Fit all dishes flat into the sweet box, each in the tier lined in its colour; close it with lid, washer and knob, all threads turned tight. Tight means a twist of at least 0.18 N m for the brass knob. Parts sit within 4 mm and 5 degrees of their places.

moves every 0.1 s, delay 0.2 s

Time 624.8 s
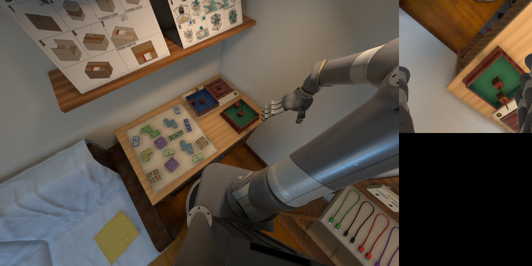C564 R611651349500600500403500524152t500408676i530590678m500590678r470590678e574526276

hold
Ri500503499r500503499
Ri500513494r500513494
Ri500520490r500520490
Ri500528483r500528483
Ri500522485r500522485
Ri500512491r500512490
Ri500506494r500506494
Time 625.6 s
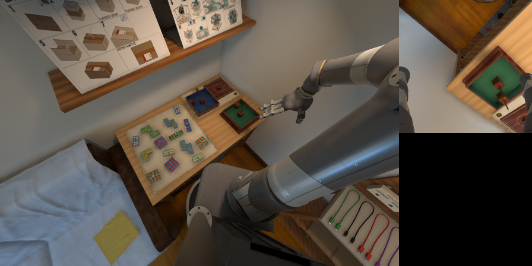C564 R611651349500600500403500524152t500407676i530618663m500590678r470618663e574526276

Rr500504496
Rt500501500m500499500r500505495
R498502499t500509500m500491500
R495505499t500512500m500488500
R484509497500501500500t500511500m500489500
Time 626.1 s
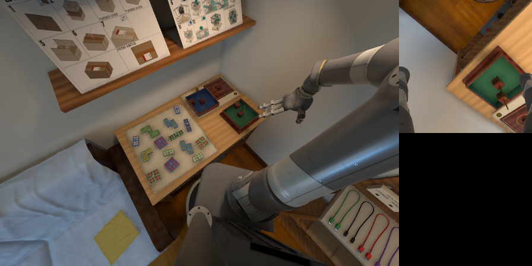C564 R610652349500600500403500524152t500410676i530619662m500587679r470620661e574526276

R469513493500503500500t500509499m500490499
R454515489500504500500t500508499m500490499
R443517487500505500500t500507499m500489499
R438518486500505500500t500506500m500488500
R436519485500505500500t500507500m500487500
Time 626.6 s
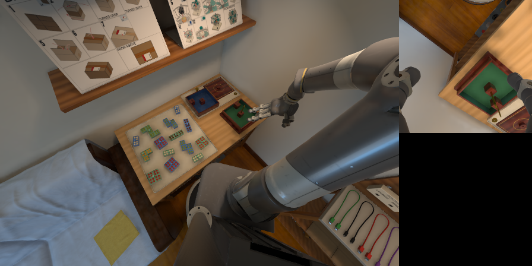C564 R595658346500600500404500528123t500424676i530619662m500570678r470619662e570525276

R436520485500505500500t500508500m500487500
R437520485500506501500t500509500m500487500
R437520486500506501500t500509500m500487500
R437519486500505501500t500509500m500488500
R438519486500505501500t500509500m500488500
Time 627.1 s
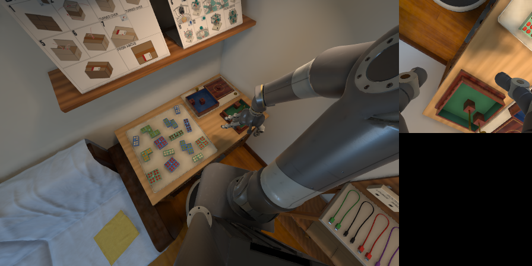C564 R556670337501600500408501539091t500435676i530619662m500550678r470619662e557522276

R441519486500505501500t500510500m500488500
R452518489500504501500t500510500m500488500
R467516492500503501500t500510500m500488500
R482513496t500511500m500488500
R493510499t500512500m500495500
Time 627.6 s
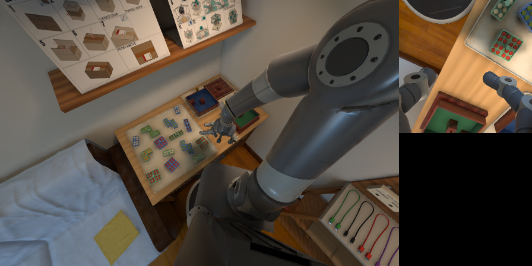C564 R529680330501600500412501547061t500448676i530619662m500532678r470619662e550525286

R498506500t500512500m500495500
R500502500t500512500m500497500
Rt500512500m500497500
Rt500513500
Rt500502500m500498500
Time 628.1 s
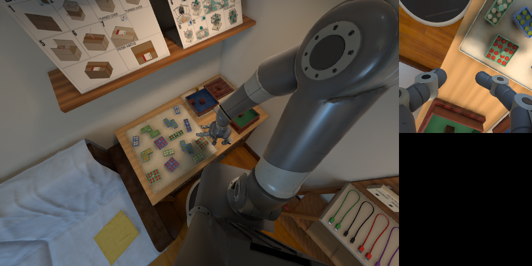C564 R527683329500600500412500547036t500464676i530619662m500524678r470619662e549526289

Rt500507498i500503497m500487496r500503497
Rt500505500i500506495m500499500r500505495
Rt500509498i500504496m500492497r500504497e502503495
Rt500501500i500506495m500506502r500506494e502505490
R500499500t500501501r500505496e501506487
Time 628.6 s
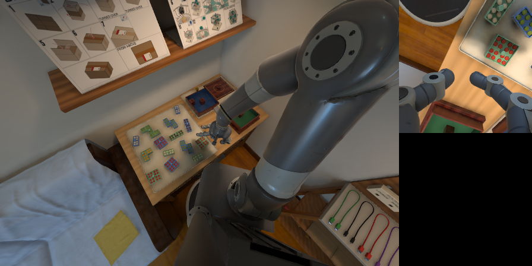C564 R527682329500600500412500547020t500474675i530622660m500517676r470619662e549526288

Rr500504497e500506486
Rt500500501m500503501e499508484
Re498510482
Re496511479
Rr500501499e495512478
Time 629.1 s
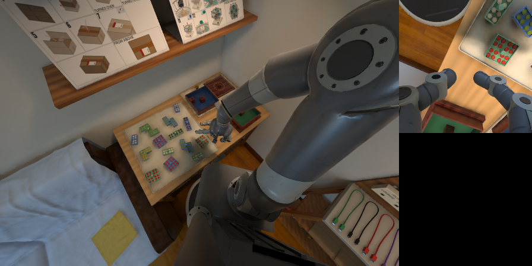C564 R526676329500600500412500547024t500475676i530625657m500522678r470624657e549523282

Re494514477
Re492515476
Re491516476
Rr500502498e491517477
Re491518478
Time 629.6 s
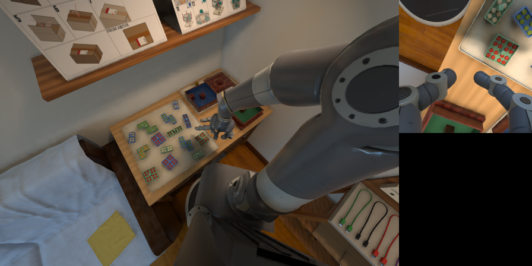C564 R526664329500600500412500547024t500475676i530625657m500522678r470623658e545520267

Re491519479
Re491519480
Re491519481
Re492520483
Re494519485
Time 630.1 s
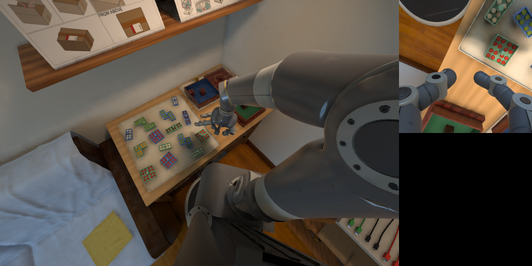C564 R527653329500600500412500547024t500475676i530625657m500522678r470623659e541518257

Re495517487
Re495515490
R500501500e496512492
Re498510494
hold
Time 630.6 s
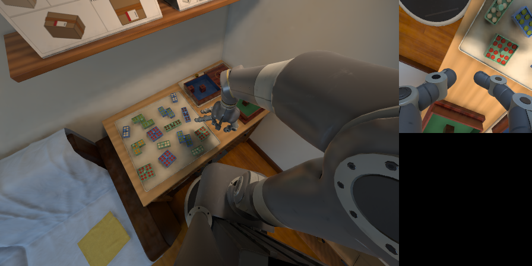C564 R526643329500600500412500547024t500475676i530625657m500522678r470623659e537519248

Re499505497
hold
hold
hold
hold
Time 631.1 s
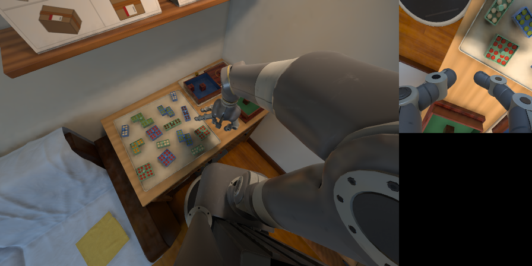C564 R527641329500600500412500547024t500475676i530625657m500522678r470623659e536519247

B498500499
B489500497
B476500494
B469500492
B474500493
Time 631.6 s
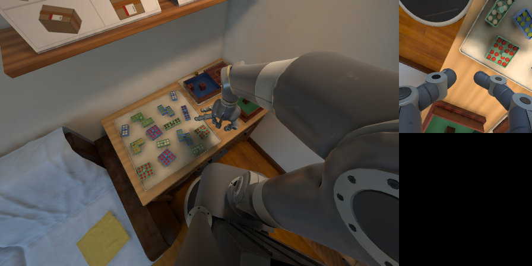C564 R526641329500600499412501547024t500475676i530625657m500522678r470623659e536519246

B489500495
B499500492
B502500482
R501500500 B500500468
B500500456
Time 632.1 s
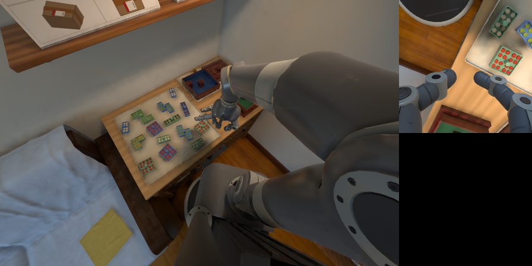C564 R526641329500600500412500547024t500475676i530625657m500522678r470623659e536519246

B500500445
B500500437
B500500431
R501500499500501500500 B500500427
B500500425
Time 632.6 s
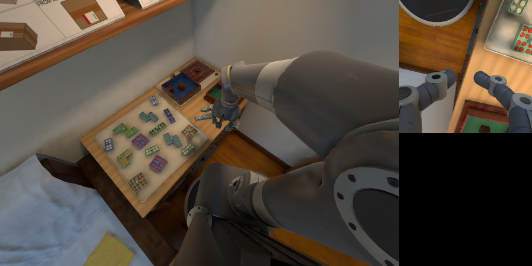C564 R527641330500600500412500547024t500475676i530625657m500522678r470623659e536519247

B500500425
R500500500 B500500428
B500500433
B500500440
B500500449
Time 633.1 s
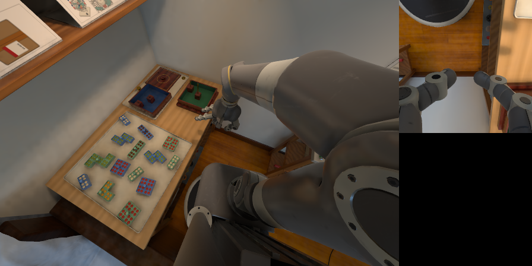C564 R527641329500600500412500548024t500475676i530625657m500522678r470623659e536519247

B500500459
R499500500 B500500472
B500500484
R499500500500499500500 B502500495
B509500500
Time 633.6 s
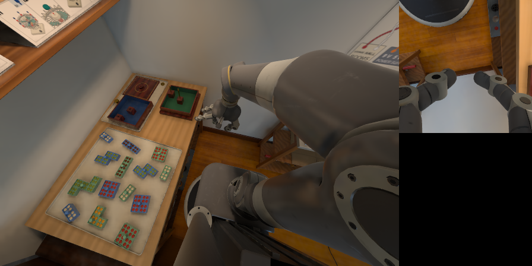C564 R527641329500600500412500548024t500475676i530625657m500522678r470623659e536519247

R500500500 B520500501
B532500501
B542500501
B551500500
B558500500
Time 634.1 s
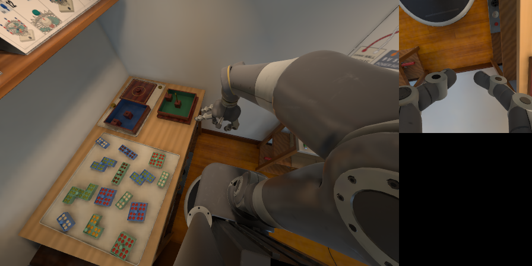C564 R527641329500600500412500547024t500475676i530625657m500522678r470623659e536519247

B562500500
B564500500
B565500500
B564500500
B560500500
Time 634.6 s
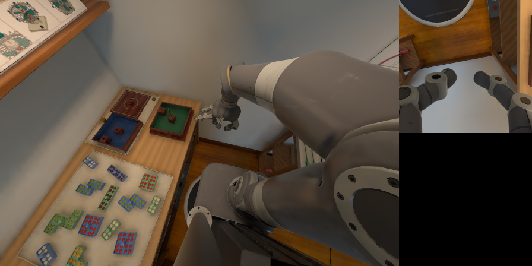C564 R527641329500600500412500547024t500475676i530625657m500522678r470623659e536519247

B554500500
B547500500
B538500500
B528500500
B517500500
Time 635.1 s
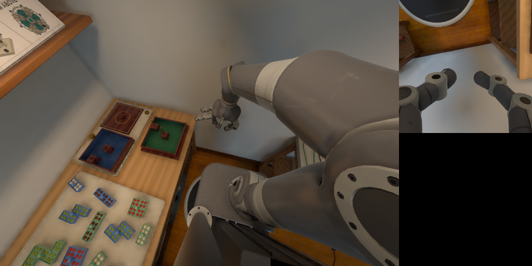C564 R526642329500600499412500547024t500475676i530625657m500522678r470623659e536519246

B506500501
B500500505
B500500512
B501500520
B502500527
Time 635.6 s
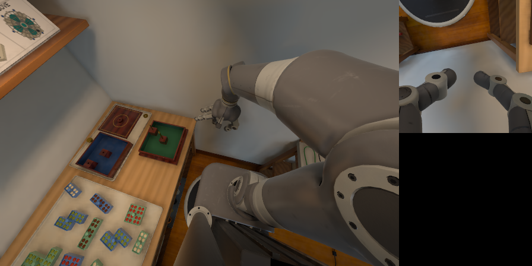C564 R527641329500600500412500547024t500475676i530625657m500522678r470623659e536519247

B502500534
R499500500 B503500541
B503500548
B504500554
B504500559
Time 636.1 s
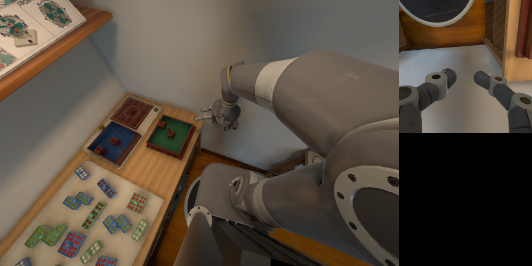C564 R526641329500600500412500547024t500475676i530625657m500522678r470623659e536519247

B504500564
B504500569
B505500573
B506500576
R500500500 B506500578
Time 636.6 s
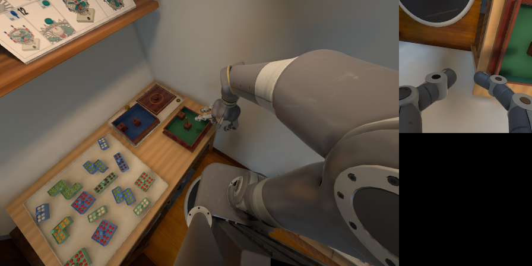C564 R526641329500600500412500547024t500475676i530625657m500522678r470623659e536519247

B505500581
B505501583
B506501584
R500500500 B506501583
B506501582
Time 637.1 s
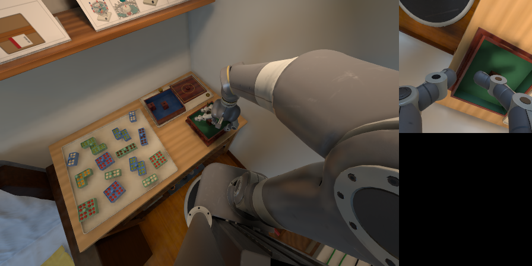C564 R526641329500600500412500547024t500475676i530625657m500522678r470623659e536519247

B505501581
B505501579
B505501575
B505500571
B505500568
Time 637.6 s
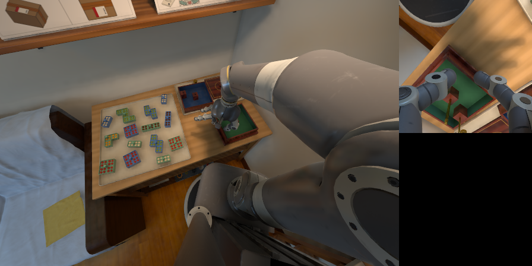C564 R526641329500600500412501547024t500475676i530625657m500522678r470623659e537519247

B505500564
B504500559
B503500553
B503500547
B503500540
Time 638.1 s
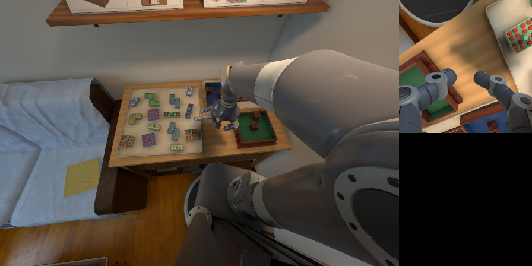C564 R526641329500600500412501547024t500475676i530625657m500522678r470623659e536519247

B502500533
R501500500 B502500526
B501500519
B501500511
R501499500
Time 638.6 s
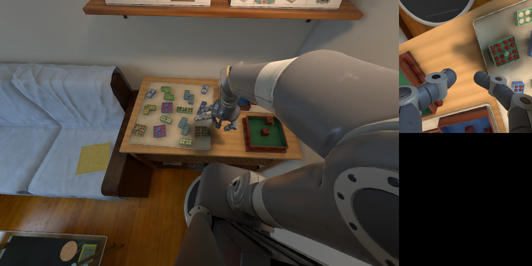C564 R526641329500600500412500547024t500475676i530625657m500522678r470623659e536519247

hold
hold
hold
R497506500500499500500
R492514500500498501500
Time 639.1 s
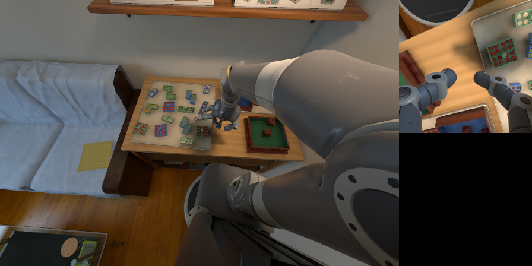C564 R527641329500600500412500547024t500475676i530625657m500522678r470623659e536519247

R479521501499494502500
R465526502498490502500
R454529503497487502500
R447530503496486503500
R444530503496485504500
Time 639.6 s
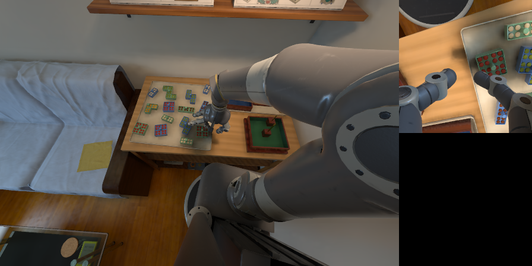C564 R515651330499600497407500537024t500475676i530625657m500522678r470623659e540519258

R444530503497485504500
R447529502497485504500
R454528502497487503500
R467525502498491502500
R482519501499495502500
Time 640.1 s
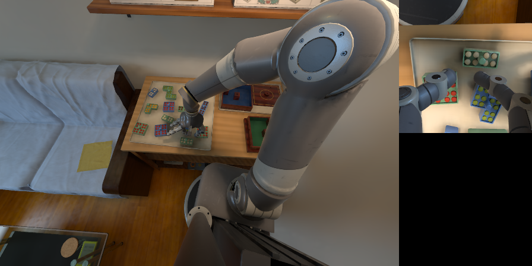C564 R484669331496599487400497508024t500475676i530625657m500522678r470623659e542530298

R493511500
R499504501
hold
hold
R501500500
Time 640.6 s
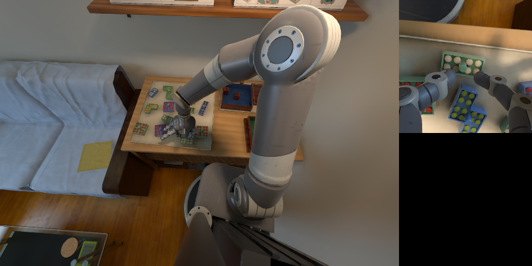C564 R479675331495599486400495503024t500475676i530625657m500522678r470623659e539534305

R501503499
R500507498
R500514498
R500518498t500505500m500496500r500502498
R500516499t500506500m500495500
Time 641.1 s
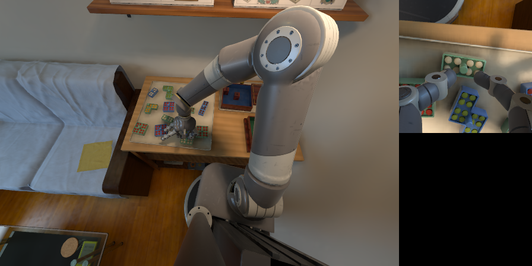C564 R479678331495599486400495503024t500475676i530625657m500522678r470623659e538536307

R500510500t500506500m500495500
R500505500t500506500m500495500
R500501500501500500500t500506500m500495500
Rt500506500m500495500
Rt500505498m500493497r500502498
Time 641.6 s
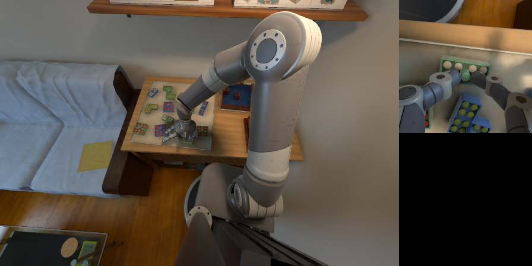C564 R479683331495599486400495504011t500482676i530625657m500516679r470622660e536538309

Rt500512494i500496503m500480491r500499501
Rt500520490i500493506m500469483r500496504
R501498500t500522489i500493506m500467482r500493506
R502490500i500492506m500466482r500491507
R506481499i500492506r500492506
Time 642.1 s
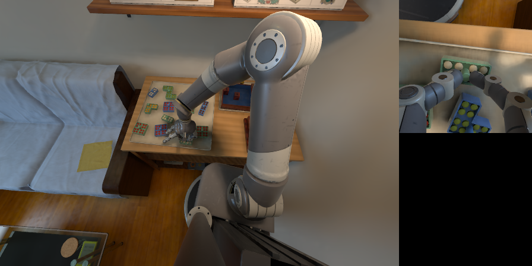C564 R479683330495599487400495503007t500484676i530619662m500515678r470618663e537538309

R518477498i500492506r500494504
R532478498i500492505
R549481497500499500500i500492505r500497502
R560485496499498500500r500495503
R566488495i500494503
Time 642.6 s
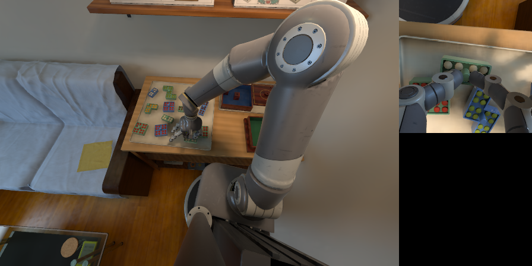C564 R492672330494599487400495503007t500484675i530607671m500515678r470609669e546529296

R567490495499499500500
R568491495500498499500i500495503r500497502
R568492496500498499500i500495502r500497502
R569493496
R569493496499499499500r500499500
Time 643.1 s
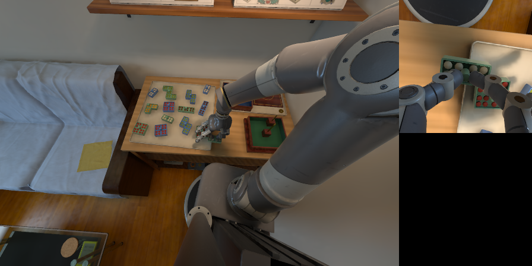C564 R529667327494599487400494499007t500484675i530599675m500515678r470603673e555522277

R569494495500498499500i500497501r500501499
R569495495500498499500r500500499
R569496496r500498501
R569497496499499498500r500496502
R569498496499498498500r500495502
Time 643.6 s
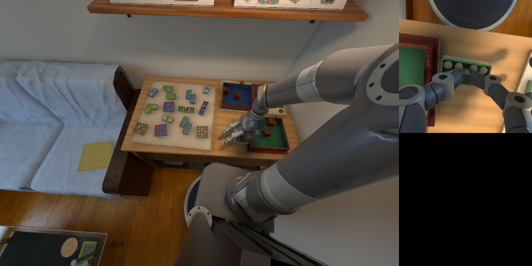C564 R566664325494599487400493497007t500484675i530595676m500515678r470601673e559521270

R569499496500498499500
R569500496500498499500
R567501496r500498501
R559503497500499498500
R548504498
